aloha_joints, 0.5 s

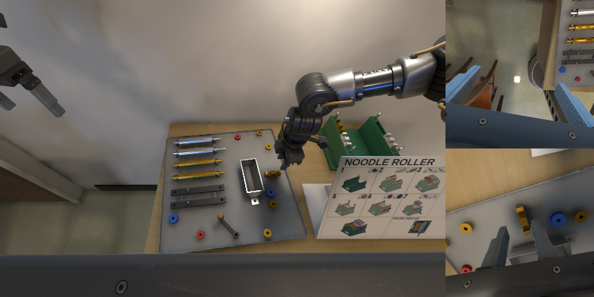R joints 95 28 -118 113 -65 -6 -100, 456 -212 100, 0 0 -100, -100 -4 0, 34. L joints 150 51 -134 118 -80 33 136, 420 400 396, 0 0 -100, -17 -98 0, 110. Torso joints 808. Base. Head 0 56. Camera 122 0 672, 57 0 -82, -1 -100 0
[2.621, 0.885, -2.346, 2.060, -1.398, 0.579, 2.372, 1.00, 1.657, 0.497, -2.061, 1.976, -1.131, -0.100, -1.744, 0.31, 0.808, 0.000, 0.000, 0.000, -0.006, 0.970]

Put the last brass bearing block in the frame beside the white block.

[2.616, 0.890, -2.348, 2.064, -1.394, 0.572, 2.374, 1.00, 1.577, 0.437, -2.085, 1.920, -1.089, -0.164, -1.805, 0.31, 0.811, 0.000, 0.000, 0.000, -0.006, 0.970]
